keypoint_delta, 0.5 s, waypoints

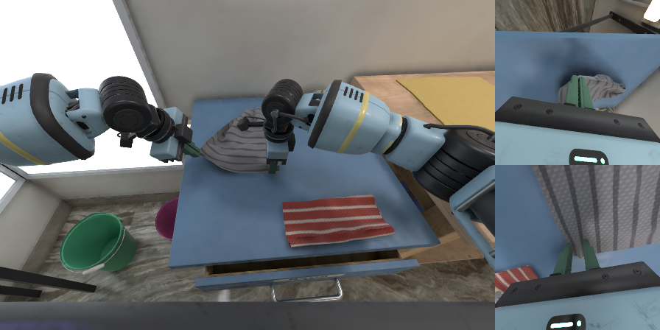R 71 438 342, 0 100 0, 4 1 100, 21. L -141 381 343, 31 90 30, 3 -33 94, 1. Base. Head 0 52. Camera 572, 0 79 62, 100 0 0

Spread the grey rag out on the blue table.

R500504504501500514500500487 L500500501500502495500499503 B500500500
